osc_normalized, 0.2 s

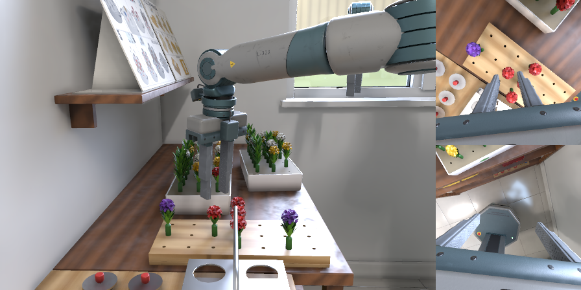R 412 -77 301, 0 0 -100, 0 -100 0, 128. L 568 621 135, 8 -3 -100, -30 -95 0, 41. Base. Camera 201 1231 401, 49 -84 -23, -86 -50 -1

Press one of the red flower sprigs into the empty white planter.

[0.000, 0.000, 0.000, 0.000, 0.000, 0.000, -1.00, 0.000, 0.000, 0.000, 0.000, 0.000, 0.000, 0.36, 0.000, 0.000, 0.000]
